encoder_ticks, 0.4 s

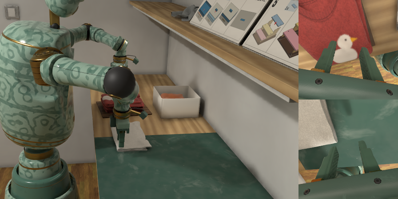R joints 110 50 -128 135 -125 66 -112, 343 -182 73, 0 15 -99, 1 -99 -15, 38. L joints 104 69 -98 131 120 -104 64, 384 285 163, 0 1 -100, -50 -87 -1, 43. Torso joints 272. Base. Camera 203 -1358 693, 19 92 -35, 98 -19 5
3301,2618,597,3584,628,2799,773,38,3226,2835,934,3537,3413,866,2779,43,272,0,0,2048

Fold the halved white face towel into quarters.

3302,2620,596,3587,625,2798,773,38,3228,2835,934,3540,3414,865,2783,43,272,36,37,2058
